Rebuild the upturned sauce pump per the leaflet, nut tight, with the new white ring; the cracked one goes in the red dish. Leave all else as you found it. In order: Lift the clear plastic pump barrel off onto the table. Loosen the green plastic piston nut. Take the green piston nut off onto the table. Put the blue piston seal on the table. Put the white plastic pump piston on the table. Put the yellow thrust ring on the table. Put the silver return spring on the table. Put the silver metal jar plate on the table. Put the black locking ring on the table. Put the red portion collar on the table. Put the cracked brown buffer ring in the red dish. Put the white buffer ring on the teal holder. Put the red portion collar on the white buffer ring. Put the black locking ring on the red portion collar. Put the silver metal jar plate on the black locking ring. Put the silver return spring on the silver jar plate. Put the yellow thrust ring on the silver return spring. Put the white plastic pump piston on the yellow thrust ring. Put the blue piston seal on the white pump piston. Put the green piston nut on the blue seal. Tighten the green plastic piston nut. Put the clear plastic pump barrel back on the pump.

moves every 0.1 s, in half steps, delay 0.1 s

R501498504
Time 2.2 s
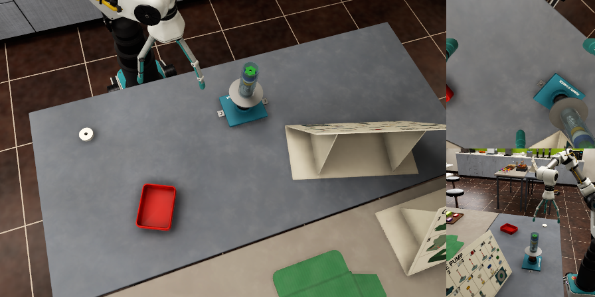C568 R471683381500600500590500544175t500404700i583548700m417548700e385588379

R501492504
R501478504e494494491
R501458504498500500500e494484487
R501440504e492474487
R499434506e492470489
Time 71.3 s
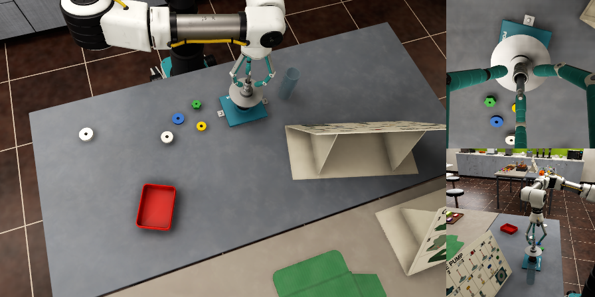C568 R525701386500600500505500400040t500474699i523513700m477513700e438625369

R500504502t500504500i495497500m505497500
Rt500504500i495497500m505497500
Rt500504500i495497500m505497500
Rt500504500i495497500m505497500
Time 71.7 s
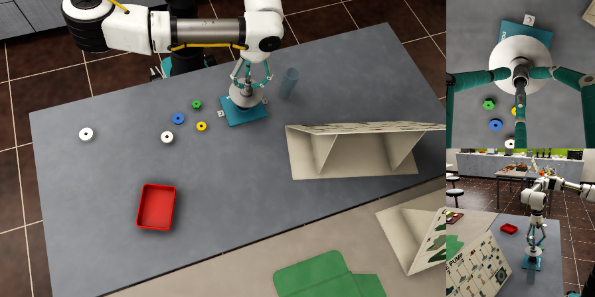C568 R525704386500600500505500400026t500479699i516509700m484509700e438627369

Rt500504500i495497500m505497500
Rt500500501i499500499m501500499
Rt500504499i493496497m507496497
Rt500510496i486492494m514492494
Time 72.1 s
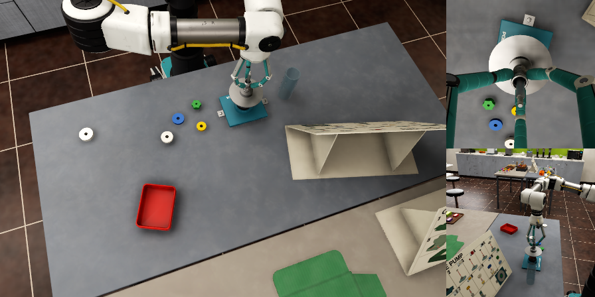C568 R525704386500600500505500400020t500482700i513508700m487508700e438627369

Rt500514495i482490493m518490493
Ri482490493m518490493
hold
hold
R501472504
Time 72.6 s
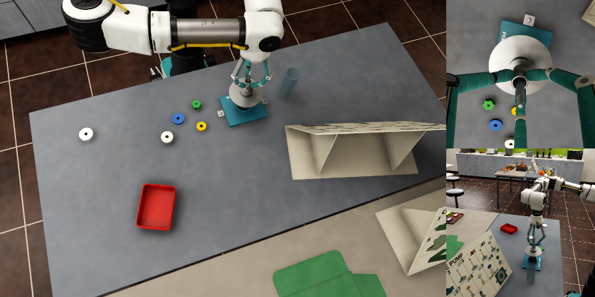C568 R525704386500600500505500400017t500484699i512507699m488507699e438627369

R501442504
R503404504e495448509
R501380504
R500368502
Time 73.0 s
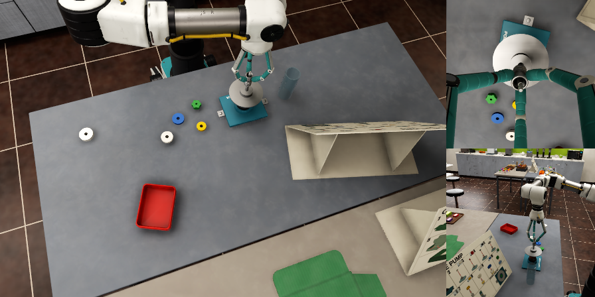C568 R525694386500600500505500400017t500484699i512507699m488507699e438623370

R495370497
R478398479
R460430456
R435466432
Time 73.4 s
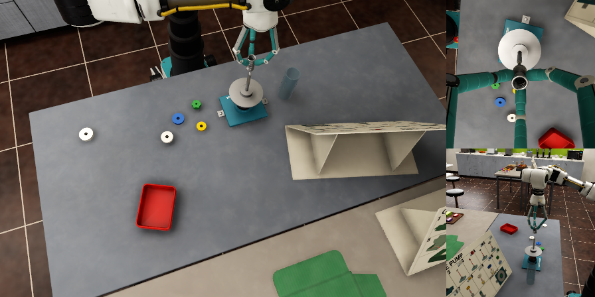C568 R523674384500600500505500400017t500484699i512507699m488507699e437612372

R420486413
R410502402
R407514401e412518497
R408528403
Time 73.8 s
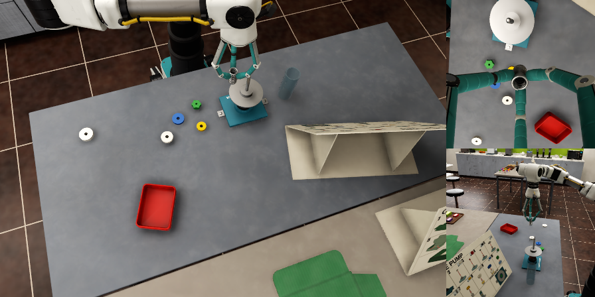C568 R510671369500600501505501400017t500484699i512507699m488507699e424614371

R413540408
R418560415
R427578421
R440598433
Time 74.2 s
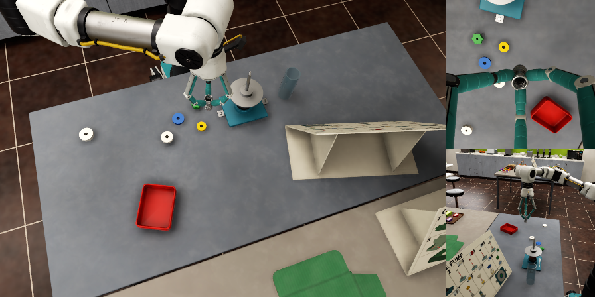C568 R495680353500600501505501400017t500484699i512507699m488507699e410618371

R450612448
R465624463
R475630476e479556498
R485634486e486554498
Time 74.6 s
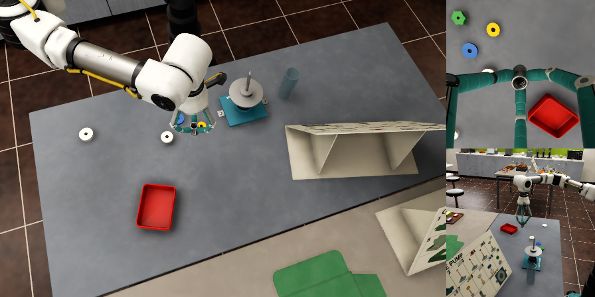C568 R486699343500600501505501400017t500484699i512507699m488507699e402628371

R493634495
R498626500
R501616504
R501586504
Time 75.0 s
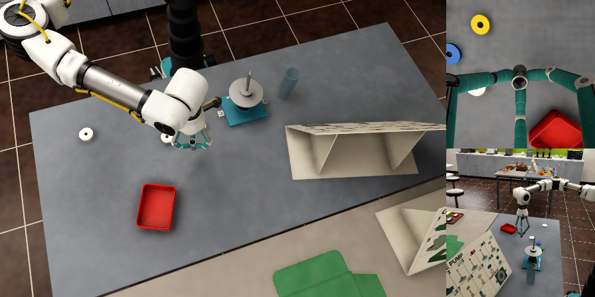C568 R485722342500600501505501400017t500484699i512507699m488507699e401637370

R501558504t500509497i487492495m513492495
R501528504t500503499i496497499m505497499
R501512504t500499500i501500500m499500500
Rt500499500i501501500m499501500
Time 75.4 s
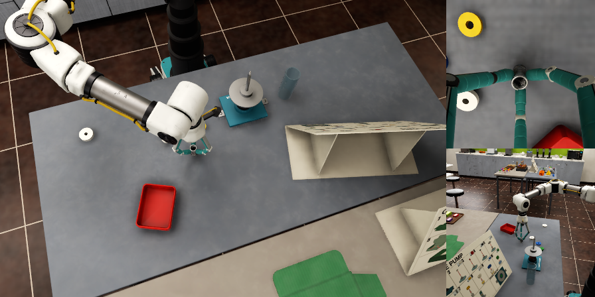C568 R485733342500600500505500400018t500483699i513507700m487507700e402643370

Rt500498500i501501500m499501500
Rt500498500i502501500m498501500
Rt500495500i506503500m494503500
R502498502t500491500i509505500m491505500
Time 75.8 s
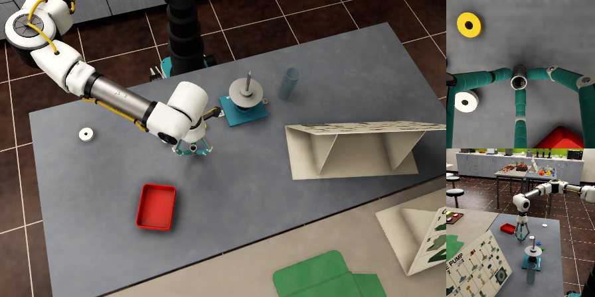C568 R485733342500600500505500400024t500480699i515509700m485509700e402643370

Rt500494501
hold
R500494502
R501472504
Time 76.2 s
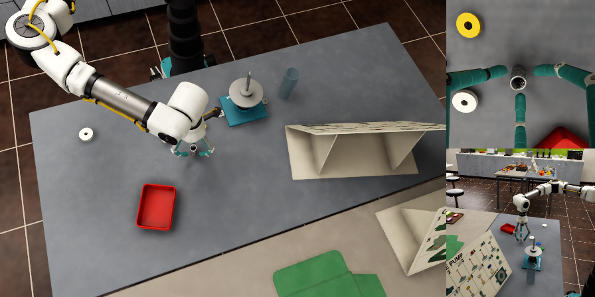C568 R485733342500600500505500400041t500473700i523513700m477513700e402643370

R501444504
R503408504
R503384506t500498500i502501500m499501500e492448503
R508368509t500493500i506504500m494504500
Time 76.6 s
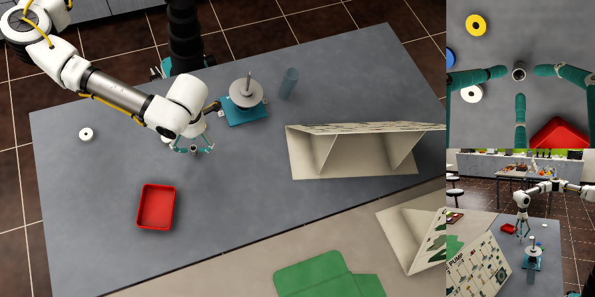C568 R485723342500600500505500400041t500473700i523513700m477513700e401640370

R513364518t500491500i507504500m493504500
R524368530
R536374540
R550384554
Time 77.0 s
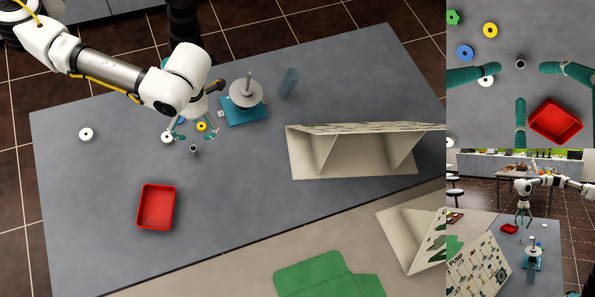C568 R488701345500600500505500400058t500464700i530517700m470517700e402630370

R560398567
R571416581e559456498
R579434590e563458499
R584452597
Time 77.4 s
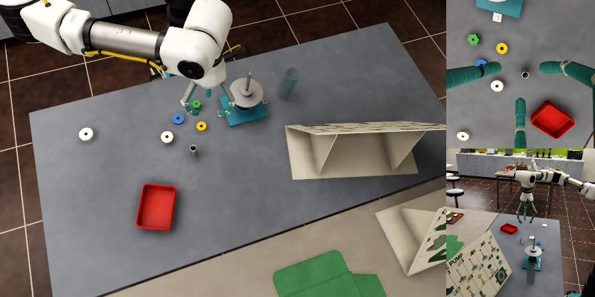C568 R498684356500600500505500400058t500464700i531517700m469518700e409622370

R589468600
R591482602
R591492602
R584502595
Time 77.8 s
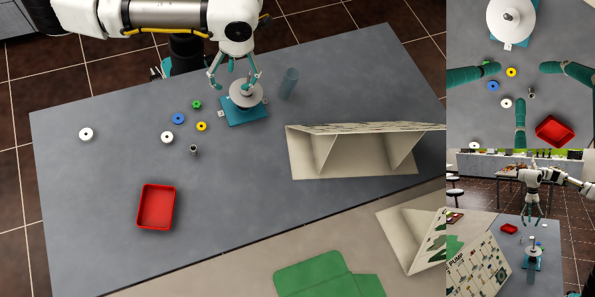C568 R513679373500600500505500400058t500464700i531517700m469518700e423617370

R571516583
R549546558
R528578534e526532495
R513608514
